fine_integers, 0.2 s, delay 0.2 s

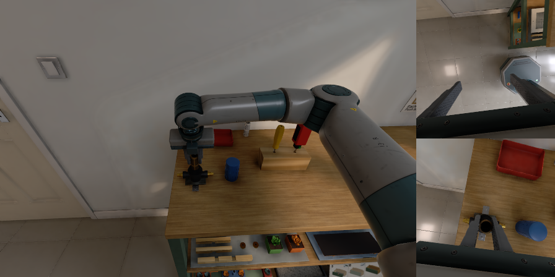R 603 -6 93, 34 -2 -94, -5 -100 1, 29. L 343 478 287, 0 0 -100, 0 -100 0, 128. Base. Head -6 36. Camera 141 -7 521, 81 -9 -58, -10 -99 0
60321,-585,9269,30798,-702,5403,2854,34253,47785,28707,31397,-1,-31,12800,0,0,0,-1047,6198

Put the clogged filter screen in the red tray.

60365,-594,10836,30869,-725,5400,2150,34250,47799,28702,31407,0,-16,12800,3,-17,0,-1018,6198
